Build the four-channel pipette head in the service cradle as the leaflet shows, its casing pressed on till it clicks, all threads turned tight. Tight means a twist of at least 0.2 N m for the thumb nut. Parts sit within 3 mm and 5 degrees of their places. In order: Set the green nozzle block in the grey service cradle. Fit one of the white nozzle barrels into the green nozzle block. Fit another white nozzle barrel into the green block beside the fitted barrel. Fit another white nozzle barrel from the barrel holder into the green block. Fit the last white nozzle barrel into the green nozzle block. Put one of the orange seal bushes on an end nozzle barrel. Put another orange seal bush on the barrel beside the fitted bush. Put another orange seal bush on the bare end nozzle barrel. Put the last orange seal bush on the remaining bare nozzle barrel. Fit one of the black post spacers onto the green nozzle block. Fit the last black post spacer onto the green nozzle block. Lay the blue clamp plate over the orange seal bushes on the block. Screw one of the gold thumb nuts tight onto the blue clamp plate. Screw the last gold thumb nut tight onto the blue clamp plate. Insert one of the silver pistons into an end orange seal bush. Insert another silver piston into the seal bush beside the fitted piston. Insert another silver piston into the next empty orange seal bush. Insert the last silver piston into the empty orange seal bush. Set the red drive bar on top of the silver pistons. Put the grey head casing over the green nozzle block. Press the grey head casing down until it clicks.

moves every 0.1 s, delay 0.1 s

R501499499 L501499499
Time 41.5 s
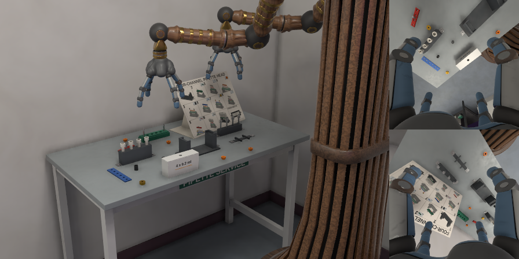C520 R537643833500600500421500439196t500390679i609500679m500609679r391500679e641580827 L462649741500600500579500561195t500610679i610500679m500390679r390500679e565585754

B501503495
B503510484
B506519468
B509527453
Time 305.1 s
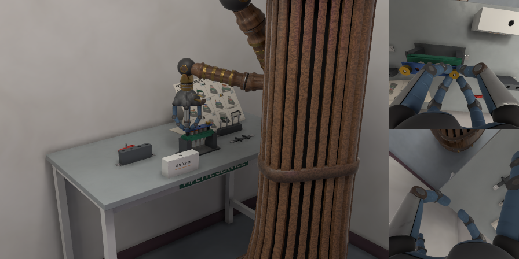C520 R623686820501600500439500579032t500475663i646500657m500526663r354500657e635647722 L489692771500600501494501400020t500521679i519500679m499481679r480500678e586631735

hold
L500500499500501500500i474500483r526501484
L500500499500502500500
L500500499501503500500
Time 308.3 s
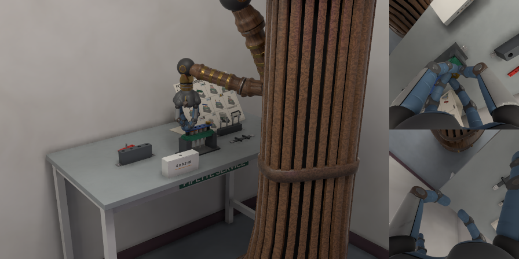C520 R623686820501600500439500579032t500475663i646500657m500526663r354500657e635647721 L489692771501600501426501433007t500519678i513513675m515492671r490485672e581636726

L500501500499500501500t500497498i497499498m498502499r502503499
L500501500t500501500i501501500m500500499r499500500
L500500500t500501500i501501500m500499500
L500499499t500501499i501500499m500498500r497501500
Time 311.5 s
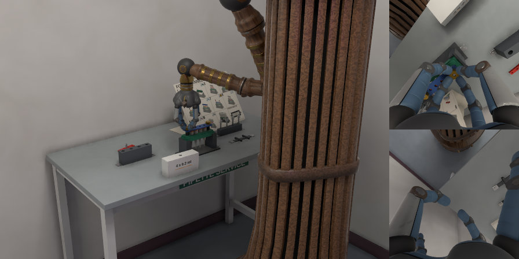C520 R623686820501600500439500579032t500475663i646500657m500526663r354500657e634647721 L489692771500600500421500439019t500520675i519500675m499481674r481501675e582635727

L500500499500510500500t500497499i490500495m501507497r509498495
L500500499500505500500t500498499i491501495m502506497
Lt500499499i492502496m502505497r507497496
Li494502497m503503498r505497497
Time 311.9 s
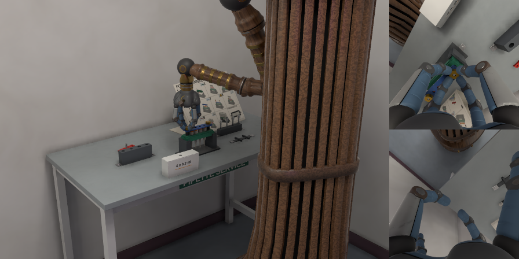C520 R623686820501600500439500579032t500475663i646500657m500526663r354500657e634647721 L489692771500600500415500447020t500521675i520499676m499481675r481501675e582635726

Lt500501500i495503498m503502499r504496498
L500500499500504500500t500499499i493503496m503504498r507496496
L500500499500509500500t500496498i489503494m502508496r510496494e499502498
L500500498500510500500t500494497i487503492m502510494r513497493e501500501
Lt500492496i484503491m502513493r515496491
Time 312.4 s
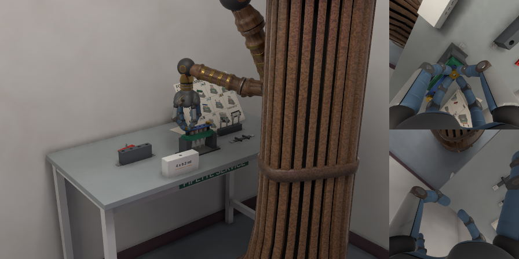C520 R623686820501600500439500579032t500475663i646500657m500526663r354500657e634647721 L489692771500600500411500454020t500521675i520499675m499481675r481501675e582636726

Li485504491
Li485505491
Li486505492m504512494
L500499499500504500500t500494497m504511494r514495492
L500499499500509500500i487506492
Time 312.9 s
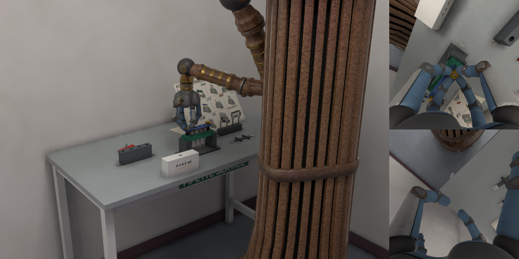C520 R623686820501600500439500579032t500475663i646500657m500526663r354500657e634647721 L489692771500600500410500456019t500520675i519498675m499481674r481501675e581636726

L500500499500510500500t500495497i487506493m504510494r513494493
hold
Li488508493m505509495r512493493
hold
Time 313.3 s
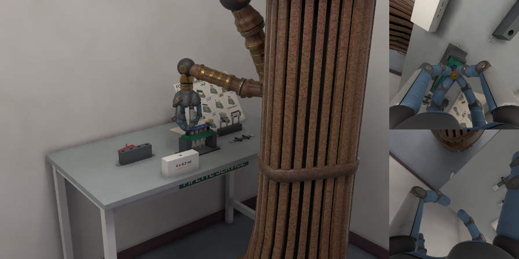C520 R623686820501600500439500579032t500475663i646500657m500526663r354500657e634647721 L489692771500600500406500465020t500521675i519498675m498481674r481502675e580637724

Lt500493497i486508492m506511494r514492492
L500500498501504500500t500493496i485509491m506512493r515492491
L500500498501510500500t500492496r515491491
L500500499500511500500t500493496
Lt500494497i486510492m507511494r514490492
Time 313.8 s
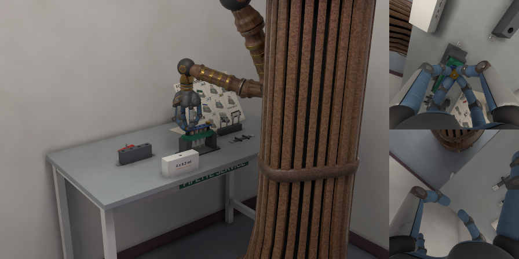C520 R623686820501600500439500579032t500475663i646500657m500526663r354500657e634647721 L489692771500600501404500472020t500521675i519498675m498481674r481502675e579637722

Li486511492m508511494
Li486512492m508510494
Li487511492m509509495r510499494
Lt499486492i479510487m507516490r515504491
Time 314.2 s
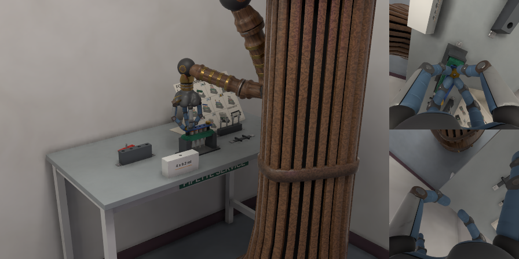C520 R623686820500600500439500579032t500475663i646500657m500526663r354500657e634647721 L489692771500600500403500475020t500523676i519499675m500483674r484492674e579638722

Lt500484491i478509485m501516490r517505490
L498500499500502500500i478509485m496513492r518506489
L498500499500504501500m495511494r518507489e500500503
L498500499500506501500t500483490r518508489e502498505
